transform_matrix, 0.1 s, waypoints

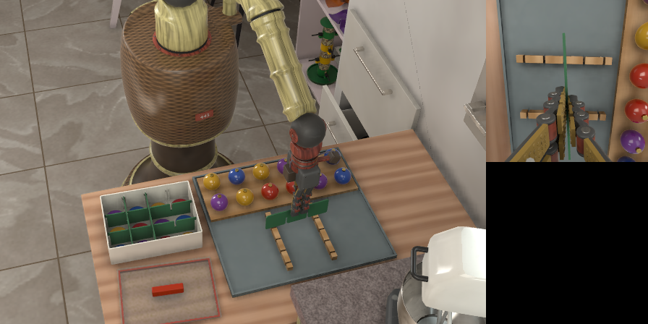R 734 36 131, 1 0 -100, -100 9 -1, 2. Base. Camera 1717 -640 1557, -61 31 -73, 43 90 3
matrix: -0.087 -0.996 0.006 0.734 -0.996 0.087 0.001 0.036 -0.001 -0.006 -1.000 0.131; gripper: 0.002
base: 0.000 0.000 0.000

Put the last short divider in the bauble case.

matrix: 0.132 -0.991 0.002 0.706 -0.991 -0.132 -0.008 -0.005 0.008 -0.001 -1.000 0.154; gripper: 0.000
base: 0.001 0.000 0.000
